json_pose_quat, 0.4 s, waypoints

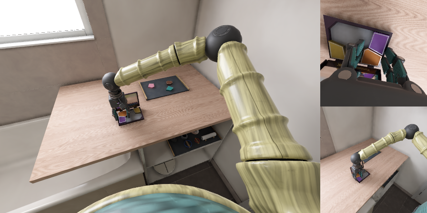R 684 138 29, 0 0 -100, -15 99 0, 58. Camera 132 -12 601, 71 -10 -69, -14 -99 0
{"arm": {"position": [0.684, 0.138, 0.029], "rotation": [0.000, 0.076, -0.997, 0.002], "gripper": 0.058}}

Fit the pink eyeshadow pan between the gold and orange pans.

{"arm": {"position": [0.692, 0.132, 0.185], "rotation": [0.003, 0.054, -0.999, 0.002]}}
